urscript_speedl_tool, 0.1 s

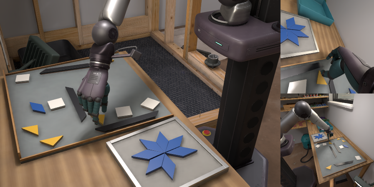R -120 579 736, 0 100 2, -28 2 -96, 27, tips 15 18 125, 15 76 125, 6 43 74, -10 40 66, -21 39 59. Base. Camera 650, 0 57 83, 100 0 0

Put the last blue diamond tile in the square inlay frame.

speedl(in_tool([-0.229, -0.031, 0.000, -0.05, 0.04, 0.07]), a=5)
rq_move(182)
set_thumb([0.000, 0.000, 0.000])
set_index([0.000, 0.000, 0.000])
set_middle([0.000, 0.000, 0.000])
set_ring([0.000, 0.000, 0.000])
set_little([0.000, 0.000, 0.000])
set_base([0.000, 0.000, 0.00])
